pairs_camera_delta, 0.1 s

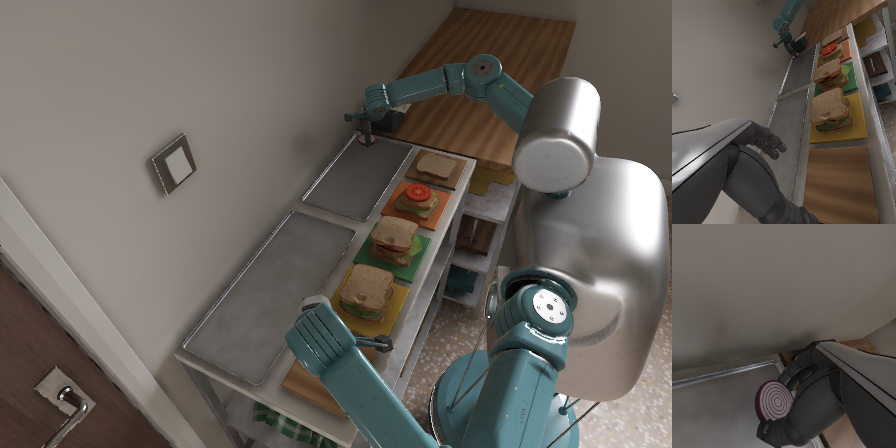R 100 -285 1422, 4 70 71, -8 -71 70, 53, tips 15 13 125, 21 81 126, 4 81 125. L -23 202 745, 4 70 72, 24 69 -68, 84, tips 15 3 124, 21 -96 125, 4 -96 125. Base. Camera 864, -4 -70 -71

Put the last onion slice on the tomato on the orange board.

R: position x=+5 y=+1 z=-18 grip=-15 thumb thumb_x=-1 thumb_y=+5 thumb_z=+0 index index_x=+0 index_y=-3 index_z=+0 middle middle_x=+0 middle_y=-1 middle_z=+0 | L: position x=+0 y=+0 z=+0 grip=-1 thumb thumb_x=+0 thumb_y=+0 thumb_z=+0 index index_x=+0 index_y=+0 index_z=+0 middle middle_x=+0 middle_y=+0 middle_z=+0
